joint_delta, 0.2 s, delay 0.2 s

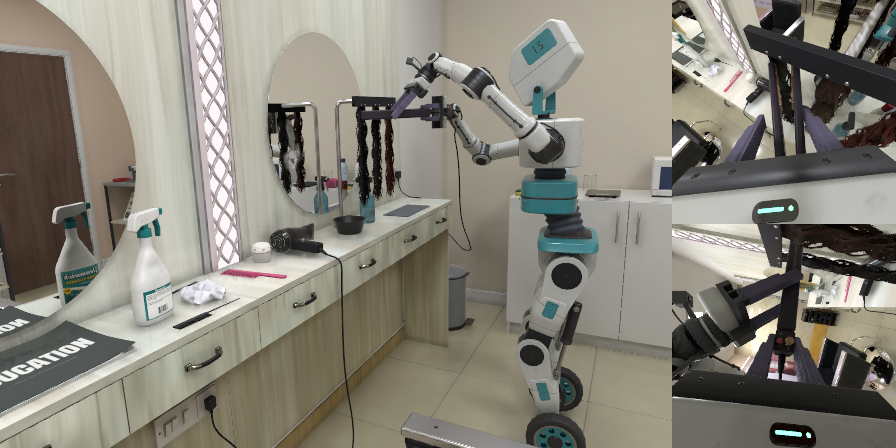R joints 74 20 -43 98 -83 44 76, 492 117 1345, 18 98 0, 0 0 -100, 34. L joints 136 16 -104 68 -93 99 76, 598 193 1341, 57 39 -72, 56 -83 0, 70. Torso joints 389. Base. Camera -15 2031 1332, 42 -88 -21, -91 -42 -5

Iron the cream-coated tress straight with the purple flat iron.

R518456496419510500448466 L479483491418482476441499
